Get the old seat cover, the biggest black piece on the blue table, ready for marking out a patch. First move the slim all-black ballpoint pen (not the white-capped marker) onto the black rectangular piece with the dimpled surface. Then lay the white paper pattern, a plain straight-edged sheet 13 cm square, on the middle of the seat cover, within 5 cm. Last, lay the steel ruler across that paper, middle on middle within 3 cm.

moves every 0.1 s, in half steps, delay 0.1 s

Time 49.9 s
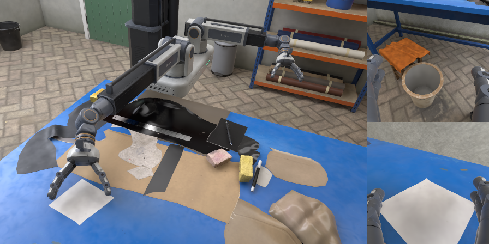C539 R436668373513531406402492484126t500425645i512574647m488573647e439648454 L645674573491539408401501510126t500575645i512426647m488426647e627650637

R500508502
R500508502
R500506502
R500506500
R500506500
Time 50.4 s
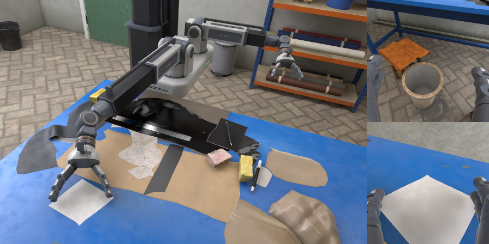C539 R436671373514531406402492483126t500425645i512574647m488573647e438650454 L645674573491539408401501510126t500575645i512426647m488426647e627650637

R500506502
R500506502
R500506502
R500506502
R500508502
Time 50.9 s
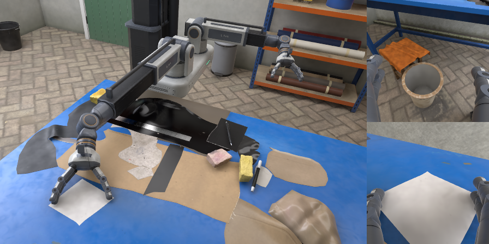C539 R436673373514531406402492483126t500425645i512574647m488573647e438652454 L645674573491539408401501510126t500575645i512426647m488426647e627650637

R500496500
hold
hold
Rt500501500
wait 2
R498500502
